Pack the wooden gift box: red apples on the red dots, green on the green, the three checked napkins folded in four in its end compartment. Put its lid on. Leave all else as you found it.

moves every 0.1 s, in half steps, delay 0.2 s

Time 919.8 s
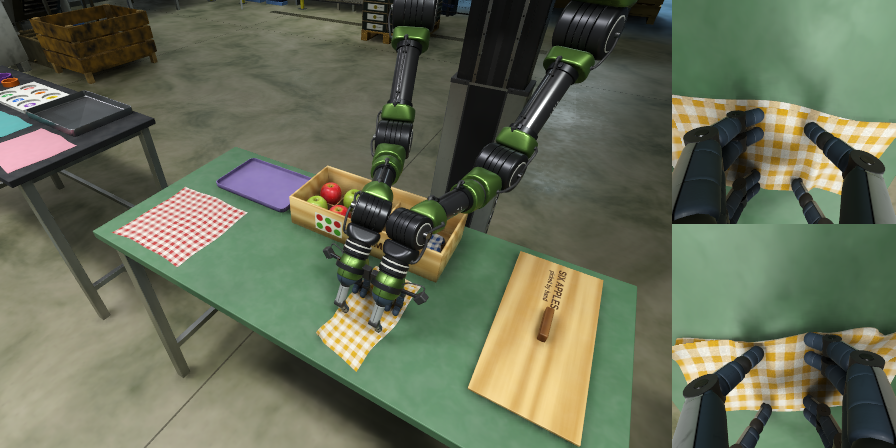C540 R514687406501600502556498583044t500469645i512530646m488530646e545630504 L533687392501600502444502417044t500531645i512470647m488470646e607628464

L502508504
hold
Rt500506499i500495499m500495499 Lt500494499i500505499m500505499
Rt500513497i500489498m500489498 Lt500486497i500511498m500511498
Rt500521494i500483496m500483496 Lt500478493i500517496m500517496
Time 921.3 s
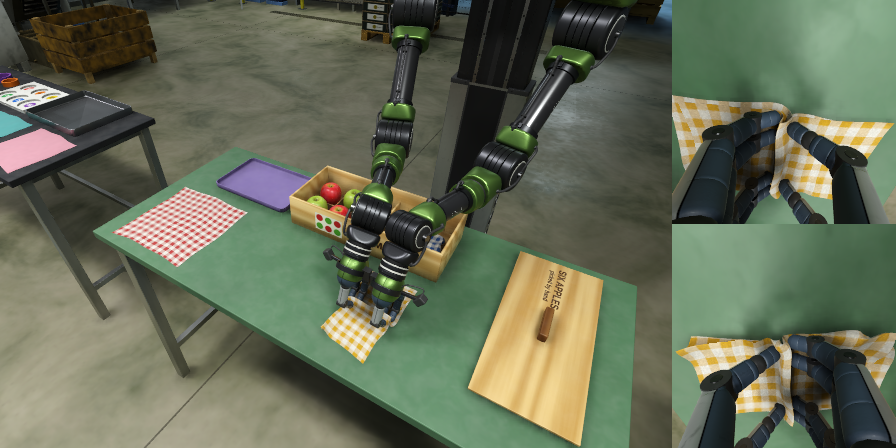C540 R514687406502600502556498583010t500487643i512514645m488514645e544629503 L533688392502600503444503417010t500513643i512486645m488486645e606627464

R502508504t500492502m500505501 Lt500509503i500495502m500495501
Rt500492502i500504501m500504501 Lt500508503
Rt500493502
Lt500506502m500501500
Ri500501500m500501500 Lt500506502m500502500
Rt500504499i500494499m500495499 Lt500501500i500502499
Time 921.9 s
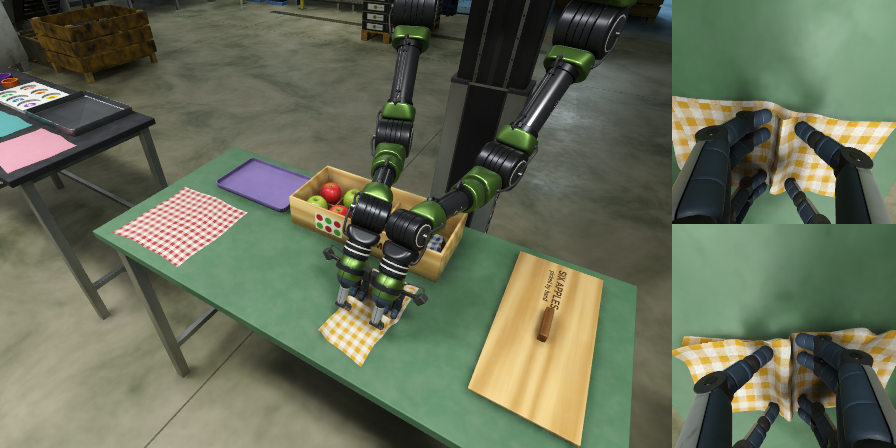C540 R514687406502600502556498583026t500479645i512522647m488522647e544629503 L533687392501600502444503417026t500521645i512478647m488478647e606627463

Rt500513495i500487496m500488496 Lt500491497i500508497m500507498
Rt500521490i500482493m500482493 Lt500483493i500515495m500512495
Rt500519491i500484494m500484494 Lt500477490i500519493m500517493
R500502504502500499500t500513494i500488496m500488496 L502504504502500499500t500483492i500515495m500514495
Rt500511496m500490497 L502500504502500499500i500511497m500511497
R500504504502500499500t500511496 Lt500489496
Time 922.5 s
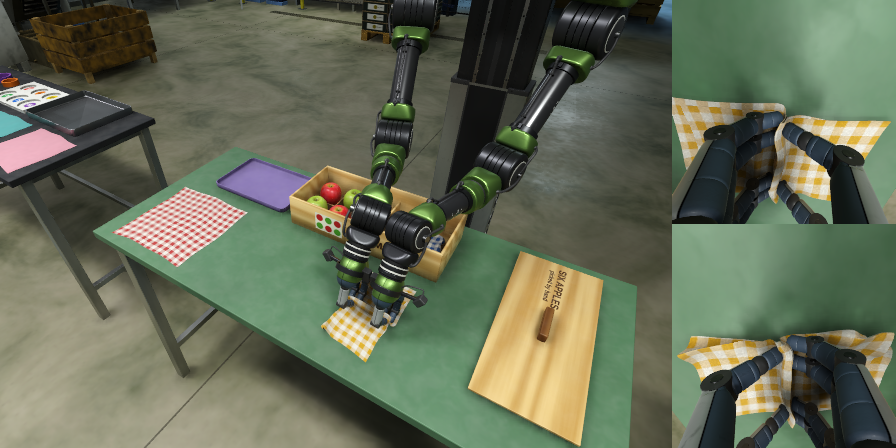C540 R514688405502600502556497583002t500492639i512511643m488510643e544629503 L533688392502600503444503417000t500506640i512491643m488489643e606627463

Rt500512495i500488495m500489496 L503500501502500499500t500489495i500511496m500511496
R500504504504500498500 Lt500488495
Ri500487495 L503502501502500499500t500487494i500512495m500512495
hold
Rm500488496
